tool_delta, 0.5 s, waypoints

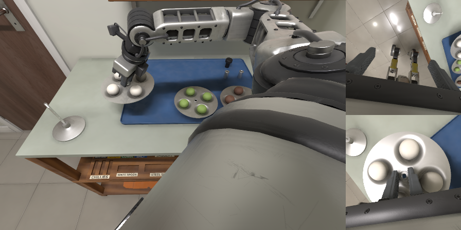R -158 330 407, -42 88 21, 44 0 90, 20. L -395 47 106, 0 100 0, 63 0 78, 110. Base. Head -51 52. Camera 480, 0 79 62, 100 0 0

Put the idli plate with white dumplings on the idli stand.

R627364519500500500480 L500500500 B500500500 E499499
